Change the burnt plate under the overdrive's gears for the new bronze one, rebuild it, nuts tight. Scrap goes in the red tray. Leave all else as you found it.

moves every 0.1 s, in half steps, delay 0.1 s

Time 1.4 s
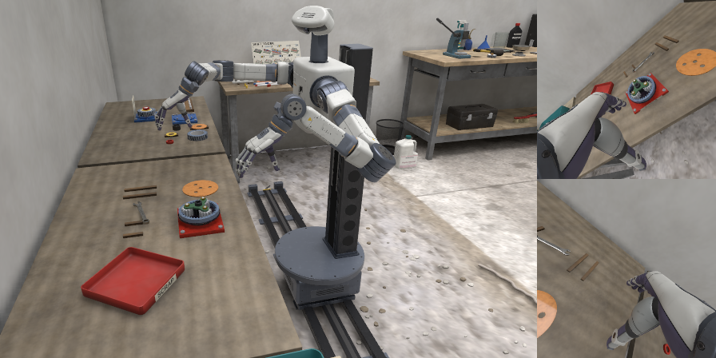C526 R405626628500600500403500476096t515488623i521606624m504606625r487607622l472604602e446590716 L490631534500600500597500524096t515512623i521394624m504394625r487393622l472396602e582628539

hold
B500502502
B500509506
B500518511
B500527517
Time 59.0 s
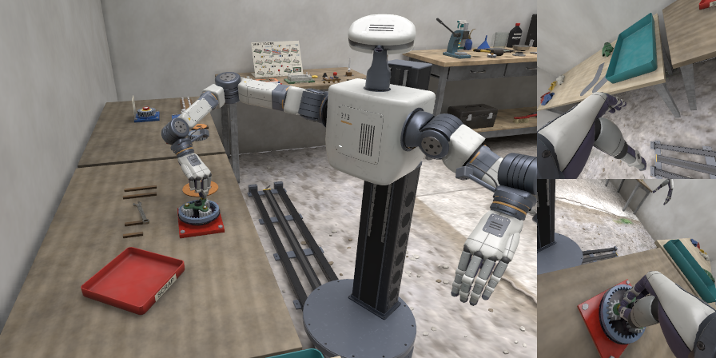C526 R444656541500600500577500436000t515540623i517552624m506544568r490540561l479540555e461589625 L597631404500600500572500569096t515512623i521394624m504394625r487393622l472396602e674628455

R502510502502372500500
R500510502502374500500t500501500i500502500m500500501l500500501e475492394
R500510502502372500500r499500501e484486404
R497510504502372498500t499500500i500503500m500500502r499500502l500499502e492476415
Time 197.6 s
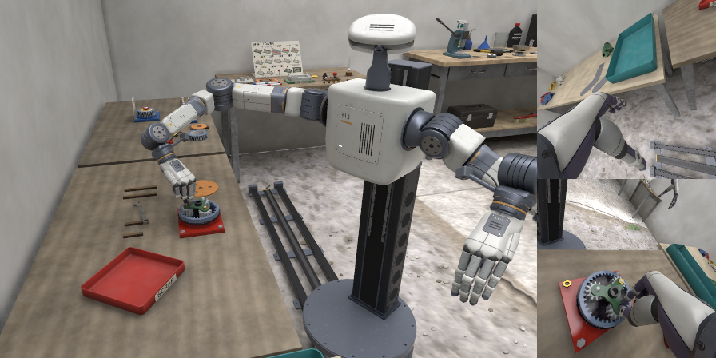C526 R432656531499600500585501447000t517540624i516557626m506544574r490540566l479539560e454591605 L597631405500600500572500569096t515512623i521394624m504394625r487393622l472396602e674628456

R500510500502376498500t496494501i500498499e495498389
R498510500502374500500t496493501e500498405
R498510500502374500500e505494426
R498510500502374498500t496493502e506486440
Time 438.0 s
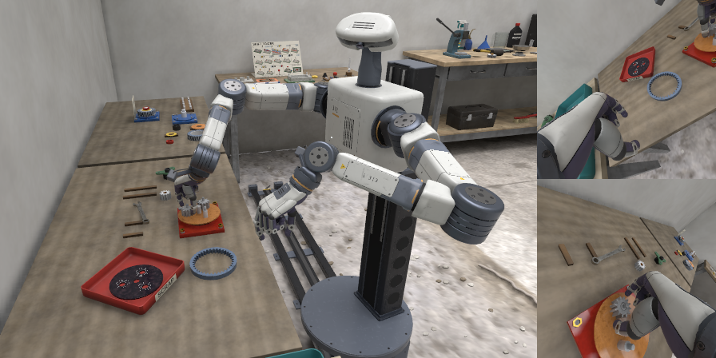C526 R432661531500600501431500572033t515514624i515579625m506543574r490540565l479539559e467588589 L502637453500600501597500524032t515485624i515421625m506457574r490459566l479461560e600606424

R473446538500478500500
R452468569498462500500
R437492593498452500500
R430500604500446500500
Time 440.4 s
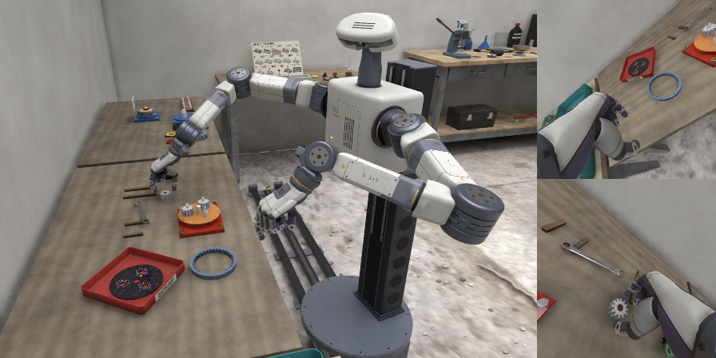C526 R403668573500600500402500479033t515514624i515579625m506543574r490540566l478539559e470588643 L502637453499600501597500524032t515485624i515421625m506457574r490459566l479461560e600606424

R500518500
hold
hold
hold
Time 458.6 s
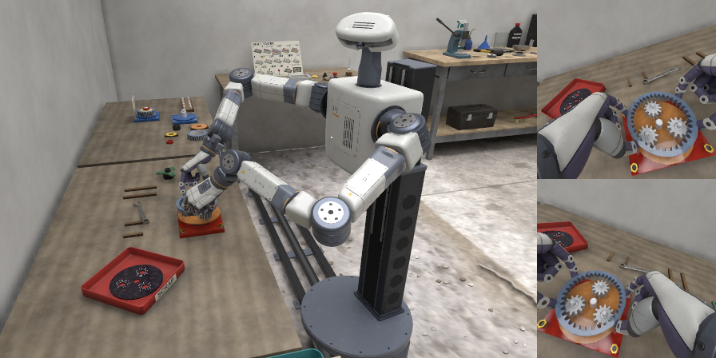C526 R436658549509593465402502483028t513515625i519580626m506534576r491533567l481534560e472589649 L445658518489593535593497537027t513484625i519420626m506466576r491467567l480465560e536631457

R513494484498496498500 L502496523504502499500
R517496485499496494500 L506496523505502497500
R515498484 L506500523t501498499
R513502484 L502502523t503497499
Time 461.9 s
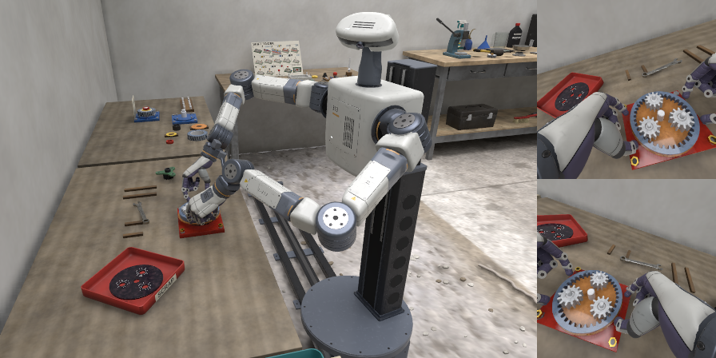C526 R437664551512593465402505481024t515520624i515575625m506543573r490539566l479539559e473591650 L447664516491593537593495536028t513483625i517418626m506461574r491463566l479463559e539634456

R499494504 L501494496t501504500
R500486502i500502500 L500486498
R500474500 L500472500
R500462500 L500462500e489478494
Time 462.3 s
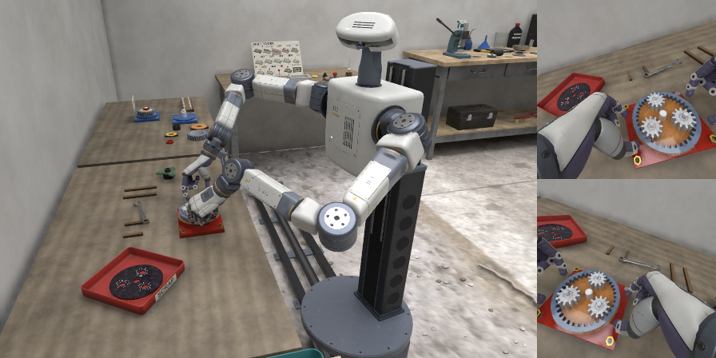C526 R437662552512593465402505481031t515515624i515579625m506543574r490540566l479539560e473591651 L447663515491593537593495536031t515485624i515421626m506457574r491460566l479461560e540634456

R500456500500500502500 L500454500e489474492
R500454500 L500454500498500502500
R500462500500500502500 L500462500
R500474500 L500476500
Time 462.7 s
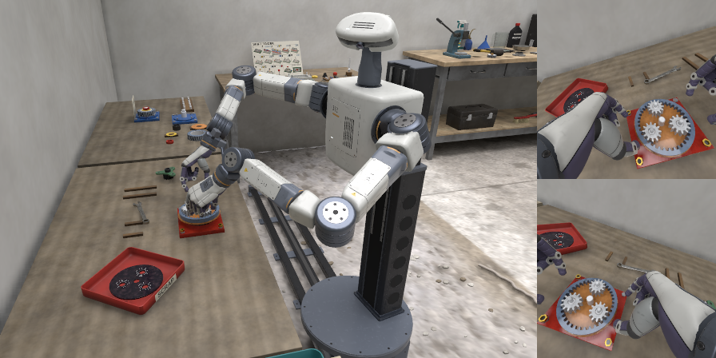C526 R437654552511593464402504481032t515515624i515579625m506543574r490540566l479539560e474588653 L447654515490593536593496536032t515486624i515421626m506457574r491460566l479461560e538630454

L500490500
hold
R500500500
hold
hold
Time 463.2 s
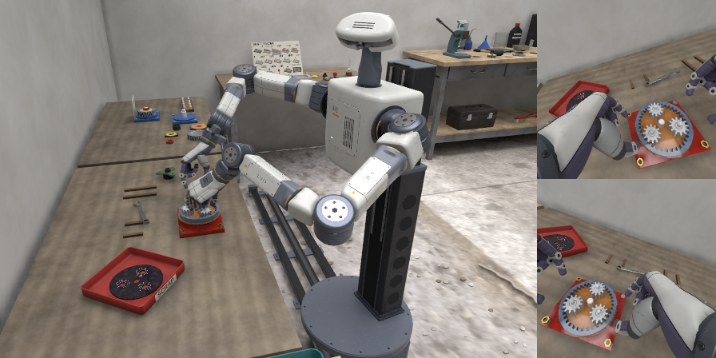C526 R437652552510593464402504481032t515515624i515579625m506543574r490540566l479539560e475586653 L447652515490593536593496536032t515486624i515421626m506457574r491460566l479461560e537628454

Rt500499500i500501500m500500501
Rt500493501i502507502m499501512
Rt500485501i504514501m498511532
Rt501481500i505521499m499540546
Rt501482498i506519498m501559537
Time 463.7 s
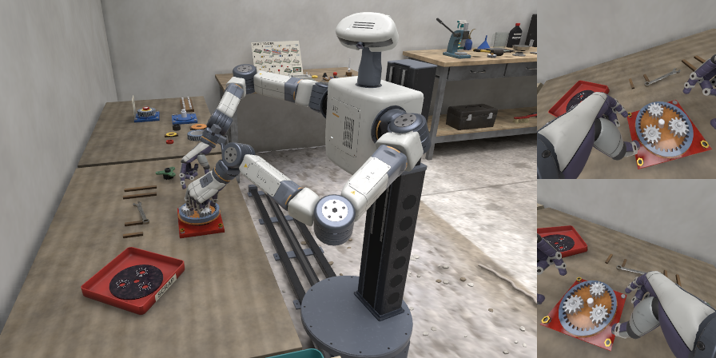C526 R437652552510593464402504481050t514504626i518590627m505548598r490540566l479539560e475586653 L447652515490593536593496536032t515486624i515421626m506457574r491460566l479461560e537628454

Rt500487497i505512498m502550517
Rt500493498m501522502
Rm500509499
hold
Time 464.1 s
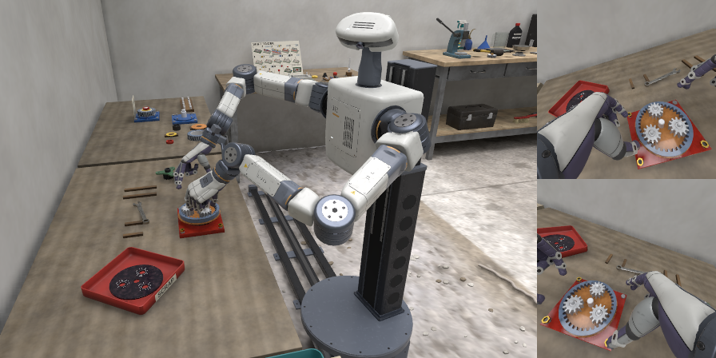C526 R437652552510593464402504481096t515488623i523606624m506602625r490540566l479539560e475586653 L447652515490593536593496536032t515486624i515421626m506457574r491460566l479461560e537628454

hold
hold
R494500509500502500500t500512501i500493501m500492500 L500494498
R488500520502506500500t500517501i500488501m500488500 L503488496
R475500540506512501500t500515501i500487500m500488500e510490514 L512486488496500499500
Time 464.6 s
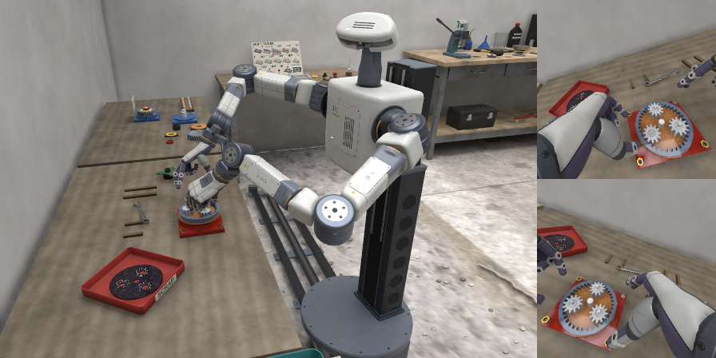C526 R436652553510593464402504481096t515491623i523604625m506604625r490540566l479539560e475586653 L447652515490593536593496536032t515486624i515421626m506457574r491460566l479461560e537628454

R466498557508518503500t500513500i500489500m500488500 L522486475494502499500
R455498573511524504500t500514500i500488500m500488500 L535486461492504499500
R447498586514528502500t500513500i500487500m500488500 L543486451492504499500
R442498591514528500500t500512500i500488500m500488500 L550488446490504496500
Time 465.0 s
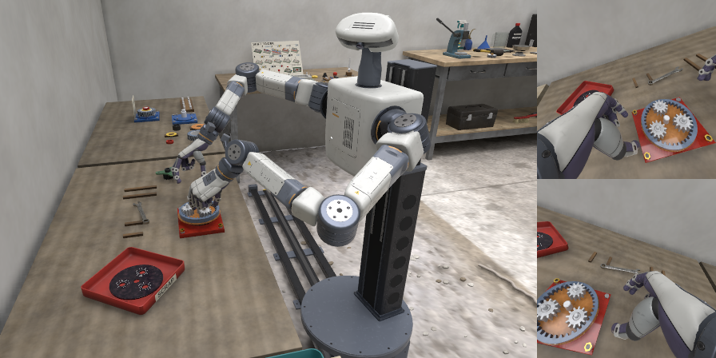C526 R430652563505595468400503493062t515510624i523587625m506588625r490540566l479539560e478586658 L451649510491594533594497535032t515486624i515421626m506457574r491460566l479461560e540627451

R441500595514530500500t500509500i500488500m500488500 L553488442490504496500e549480454
R442500591516530501500t500498500i500499500m500499500 L555486440489504496500
R439498593516530501500t500503499i500497499m500498499r500500499l500500499 L555486438489504496500
R440498591514528498500t500502500i500496500m500495500r499500500l501500500 L555488438490504496500
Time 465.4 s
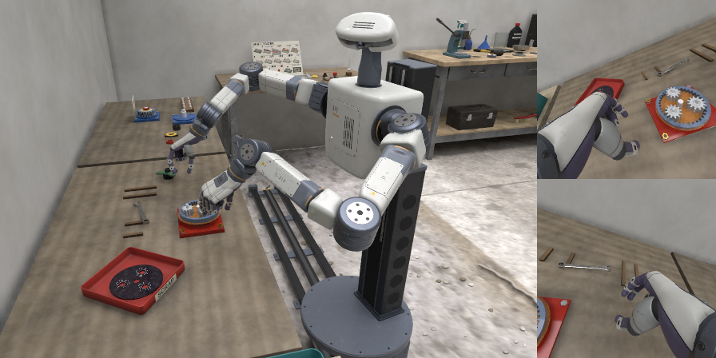C526 R418652582499597477401502513038t515521624i523573625m506575625r490540566l479539560e481586662 L462646499493596526595498533032t515486624i515421626m506457574r491460566l479461560e549623442

R441498593514528498500t500505500i500496500m500496500r500500499l500500499e504492503 L555488440490504496500
R442498591515530496500t501509498i500495499m500495499r500500497l500500498 L555488440490504498500
R442498591515530496500t500501500i500499500m500499500r501500500l500500501 L555488440488504498500
R445504584515528496500t500505499i500497500m500496499r500500499l501500500 L555488438489504496500
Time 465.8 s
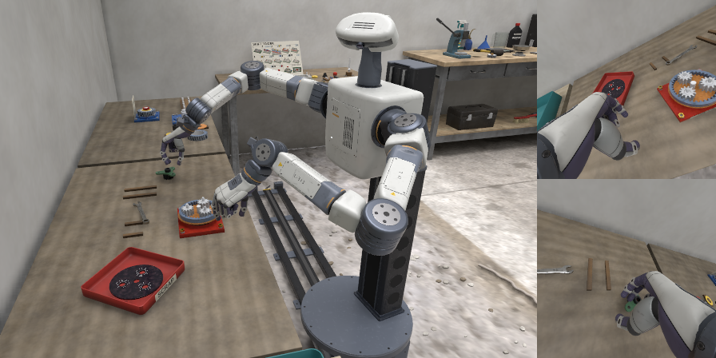C526 R406651601497599487405502533030t515526624i523570625m506571625r490540565l479539558e482585663 L473644487495598520595498530032t515486624i515421626m506457574r491460566l479461560e561620434

R453514573513526496500t499498501i500501501m500500501r500500502l500500501 L553488438489502496500
R467532549513524496500t499497501 L553486438490502496500e568468473
R484546524511520498500l500500501 L555486438490504498500
R495546505509514497500 L555486438490504498500
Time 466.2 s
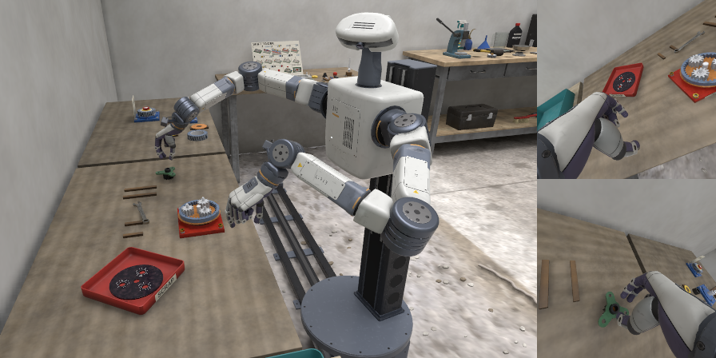C526 R397654616499600496413501550028t515526624i523569625m506570625r490540566l478539559e480585660 L484641474498599512596499529032t515486624i515421626m506457574r491460566l479461560e574616428

R498534500504510499500t500499500 L555488440490504498500
R500518498 L552488444490504498500
L547490449490504498500
R500500500 L537492460492502499500
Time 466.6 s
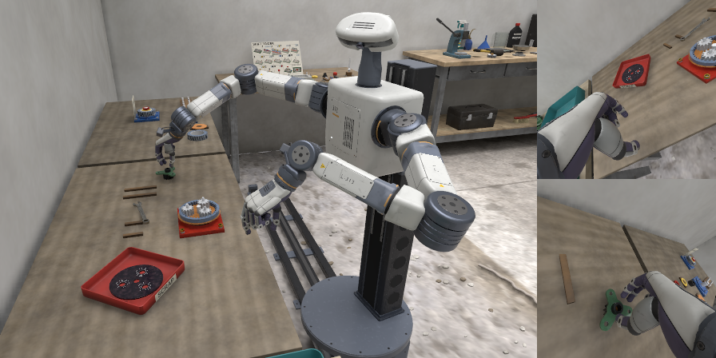C526 R396661617500600500417500556031t515524624i523570626m506570625r490540566l479539560e477587656 L495639462499600505597500526032t515486624i515421626m506457574r491460566l479461560e589610425

L530494469494502497500
L520494475496502497500
L515496482
L508498489498500500500
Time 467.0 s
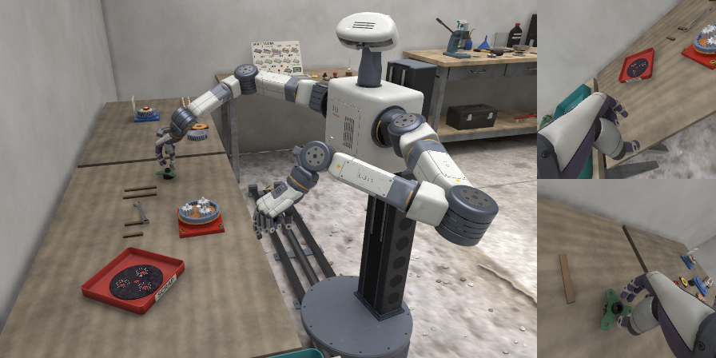C526 R396661617500600500417500556031t515524624i523570626m506570625r490540566l479539560e477587656 L501637455500600501597500524032t515486624i515421626m506457574r491460566l479461560e598607424

L505500497
hold
hold
hold
R500510500
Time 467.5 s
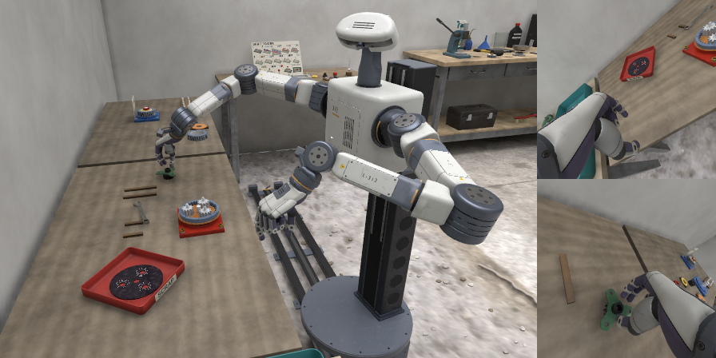C526 R396661617500600500417500556031t515524624i523570626m506570625r490540566l479539560e477587656 L502637454500600500597500524032t515486624i515421626m506457574r491460566l479461560e600606424

R500522500
R500528500
R500526500
R500516500
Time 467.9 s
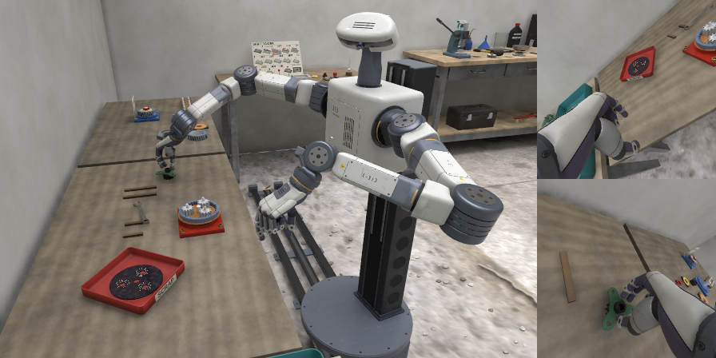C526 R396664617500600500417500556031t515524624i523570626m506570625r490540566l479539560e476588656 L502637454500600500597500524032t515486624i515421626m506457574r491460566l479461560e600606424

hold
hold
Rt500505500i500495500m500495500
hold
Rt500505500i500494500m500495500
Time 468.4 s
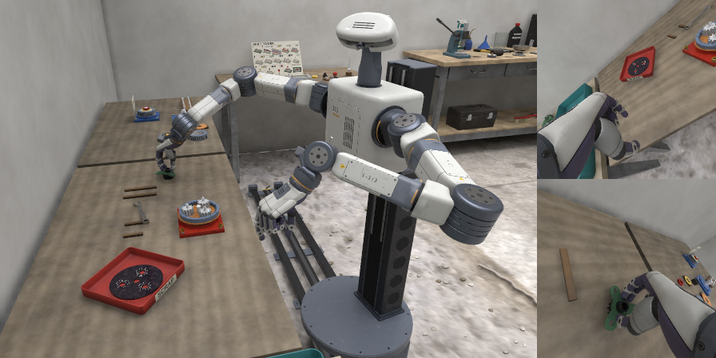C526 R396666617500600500417500556029t515525624i523569626m506569625r490540566l479539560e476589655 L502637454500600500597500524032t515486624i515421626m506457574r491460566l479461560e600606424

Rt500504500i500494500m500495500
Rt500504500i500496500m500495500
Rt500499500i500500499m500497500
Rt501510497i499494498m500496498r500500499l500500499
Rt502521492i498489496m500491495r500500497l500500497
Rt502521493i498488497l501500497
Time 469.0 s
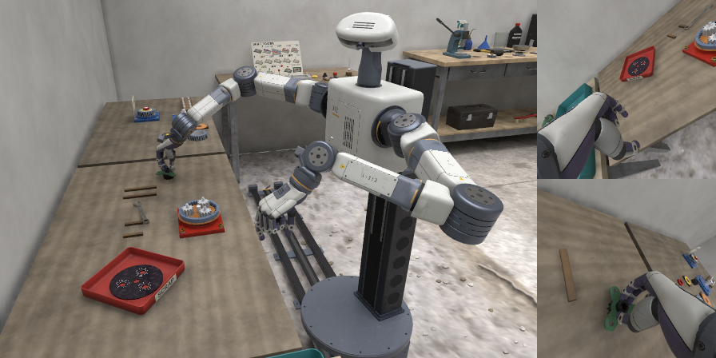C526 R396666617500600500417500556018t515529624i524563625m506563626r490540566l479539560e476589655 L502637454500600500597500524032t515486624i515421626m506457574r491460566l479461560e600606424

Rt502519494i499489497r500500497
R500500500r500500497l501501497
Rr500500497
Rr500500497l500500498
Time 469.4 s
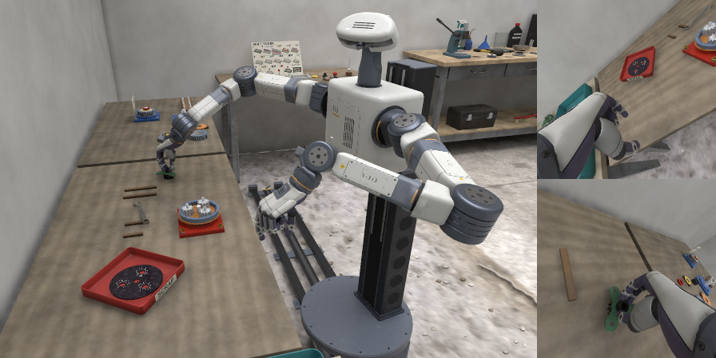C526 R396666617500600500417500556016t515531624i524562625m506562625r490540562l479539556e476589655 L502637454500600500597500524032t515486624i515421626m506457574r491460566l479461560e600606424

Rr500500497l500500498
Rt503520493l500500498
hold
Rr500501498l500501498
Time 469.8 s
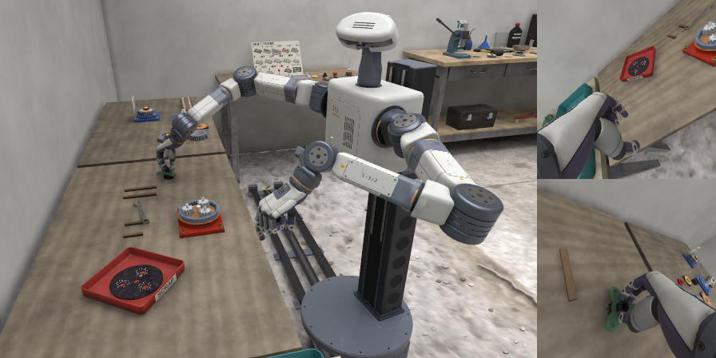C526 R396666617500600500417500556016t515531624i525561625m506562625r491540559l479540553e476589655 L502637454500600500597500524032t515486624i515421626m506457574r491460566l479461560e600606424

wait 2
Rt503521492i497489496r499502499l500501499
Rm499491496
Rt503522492
Ri498488496m500490496r500501500
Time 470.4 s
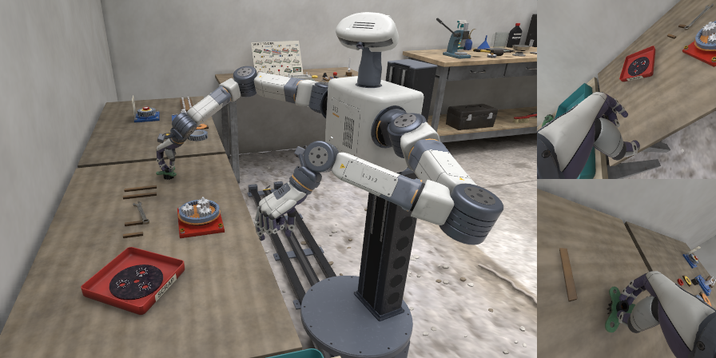C526 R396666617500600500417500556016t515531624i524562625m506562625r490542556l478542551e476589655 L502637454500600500597500524032t515486624i515421626m506457574r491460566l479461560e600606424

Rt503523492
R500496500
R500488500t504524491i498487495
R500468500t504525491m499489495
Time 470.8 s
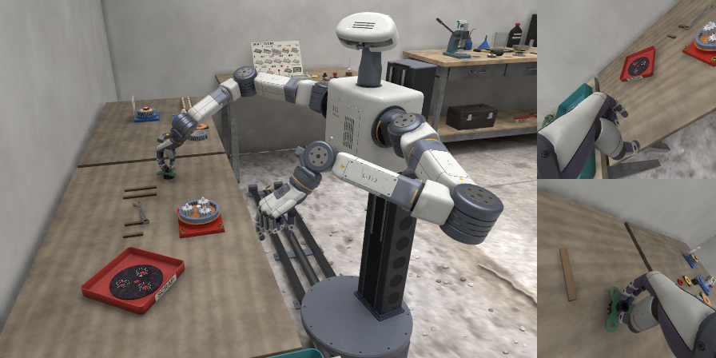C526 R396666617500600500417500556016t515531624i524562625m506562625r490543556l478542551e476589655 L502637454500600500597500524032t515486624i515421626m506457574r491460566l479461560e600606424

R500446498t504526490i497486495m499488495
R500428498e509468508
R500418500e509468508
R500426500
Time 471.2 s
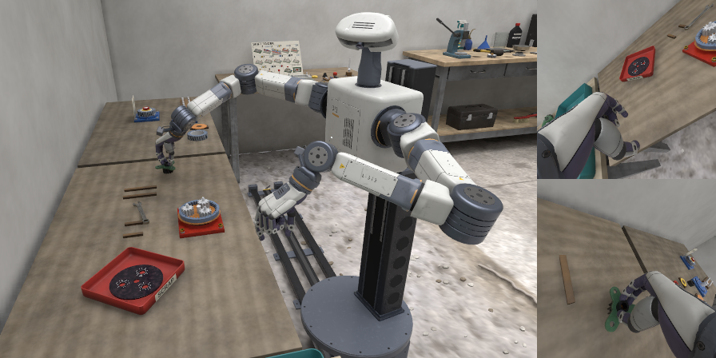C526 R396658617500600500417500556016t515532624i523562625m506562625r490543556l478542551e477586657 L502637454500600500597500524032t515486624i515421626m506457574r491460566l479461560e600606424

R500446500
R500472500
R500486500
hold
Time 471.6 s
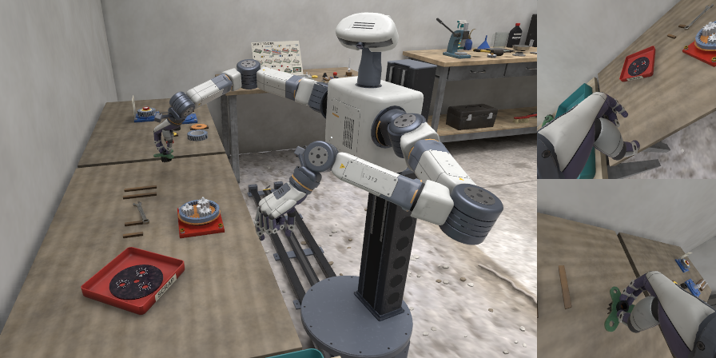C526 R396647617500600500417500556016t515531624i523562626m506562625r490543556l478542551e478582658 L502637454500600500597500524032t515486624i515421626m506457574r491460566l479461560e600606424

hold
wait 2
R506498489
R512498478
R521498463
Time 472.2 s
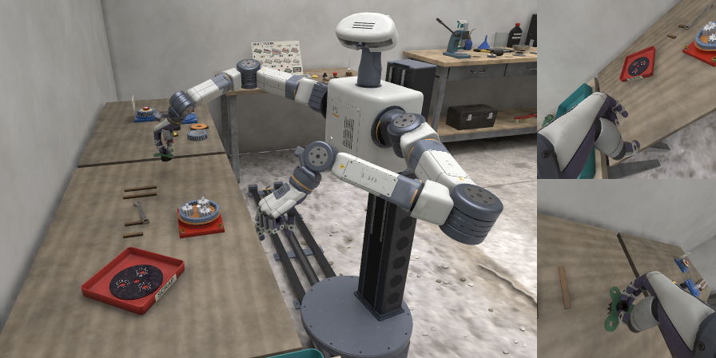C526 R396647616500600500417500556016t515531624i523562626m506562625r490543556l478542551e478582658 L502637454500600500597500524032t515486624i515421626m506457574r491460566l479461560e600606424

R527498452
R536498433
R542498420t502526490
R548496411
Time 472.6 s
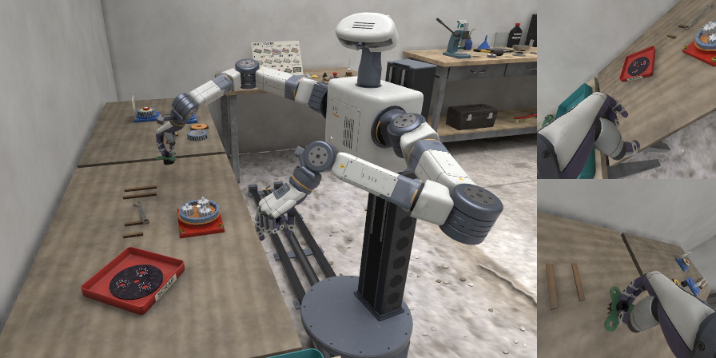C526 R401647607500600500417500556016t515531624i523562626m506562625r490543556l478542551e477582655 L502637454500600500597500524032t515486624i515421626m506457574r491460566l479461560e600606424

R550496409e478484452
R550498409e477482445
R550498411
R550498409500500498500
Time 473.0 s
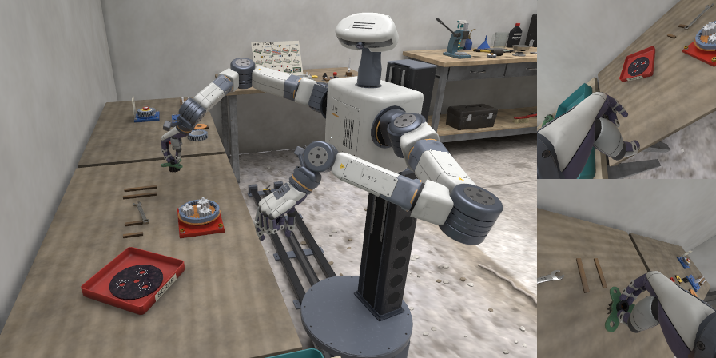C526 R411647589500600500417500556016t515532624i523562626m506562625r490543556l478542551e472579646 L502637454500600500597500524032t515486624i515421626m506457574r491460566l479461560e600606424

R548498409
R548498409
R548496407
R550498409
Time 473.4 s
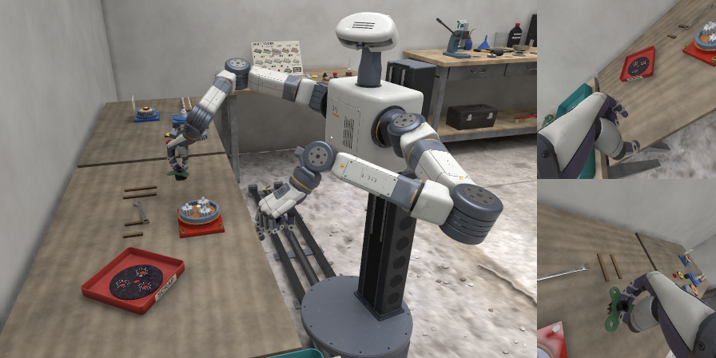C526 R420647571500600500417500556016t515532624i523562626m506562625r490543556l478542551e468578633 L502637454500600500597500524032t515486624i515421626m506457574r491460566l479461560e600606424

R550498409
R550498411
R548496409
R548496411
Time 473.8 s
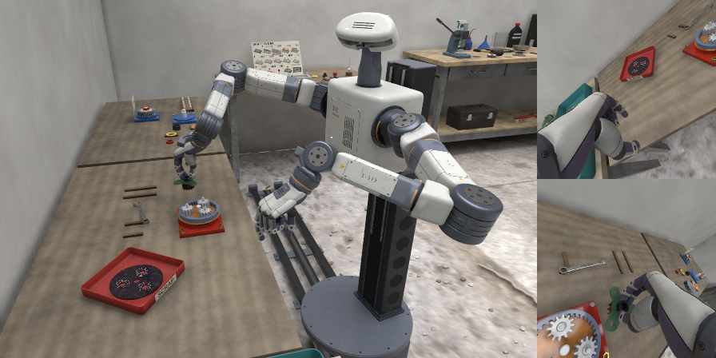C526 R430647553500600500417500556016t514532624i523562626m506562625r490543556l478542551e465577618 L502637454500600500597500524032t515486624i515421626m506457574r491460566l479461560e600606424

R547498417e504494419
R538504429
R530508446
R517514470
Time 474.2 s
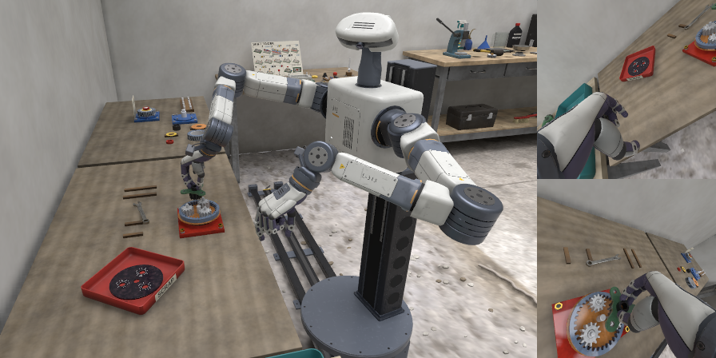C526 R439647537500600500417500556016t515532624i523562626m506562625r490543556l478542551e466577602 L502637453500600500597500524032t515486624i515421626m506457574r491460566l479461560e600606424

R506516489
R500512500
hold
hold
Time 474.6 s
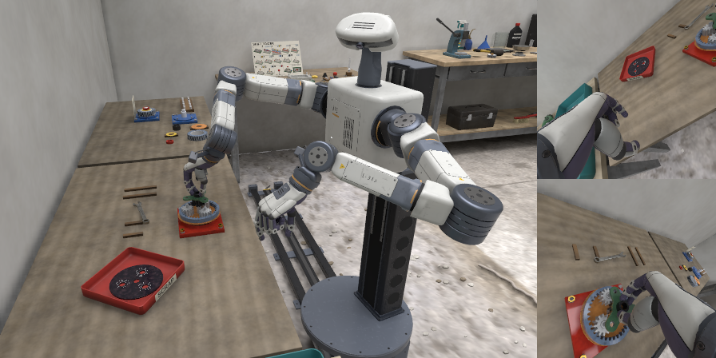C526 R441650533501600500417500556016t514532624i523562626m506562625r490543556l478542551e466579598 L502637454500600500597500524032t515486624i515421626m506457574r491460566l479461560e600606424

hold
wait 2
R498502500
R498508500500502500500
R498512500502504500500
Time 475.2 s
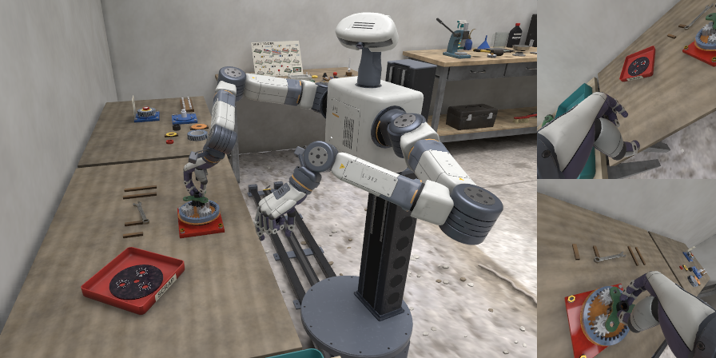C526 R441650533500600500417500556016t514532624i523562626m506562625r490543556l478542551e466579598 L502637454500600500597500524032t515486624i515421626m506457574r491460566l479461560e600606424

R498510500
R498510500
R500510502
R500510502
